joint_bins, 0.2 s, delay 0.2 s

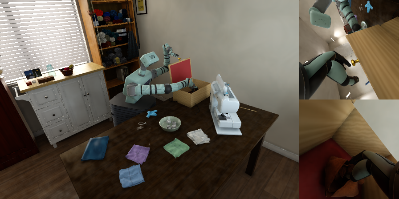R joints 114 4 -78 46 96 -51 25, 615 248 39, 4 7 -100, 53 84 8, 6, tips 10 31 103, 17 49 104, 4 50 105. L joints 38 81 63 120 146 -99 -28, 404 336 413, 93 -8 -37, 4 99 -11, 22, tips 13 -15 104, 13 -63 105, 5 -37 62. Torso joints 78. Base. Camera 852 -1369 845, -38 80 -47, 92 39 -8

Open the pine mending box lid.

128 134 127 137 127 126 134 0 128 128 128 128 128 128 128 128 128 128 128 128 128 128 128 128 70 128 128 128 128 128 128 128 128 128 128 128 128 128
